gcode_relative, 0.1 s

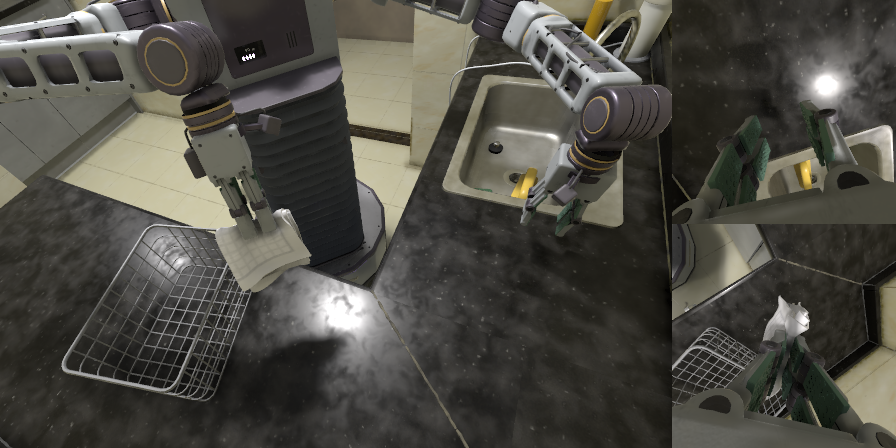R 592 -138 1023, 37 -1 -93, 93 -2 37, 8. L 677 365 849, -7 -8 -99, -70 -70 10, 50. Camera 950 -80 1408, -61 10 -78, 34 93 -14

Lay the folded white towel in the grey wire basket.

T1 G91 G1 X0.2 Y-23.0 Z1.5 A0.0 B0.4 C-2.9 S4.1
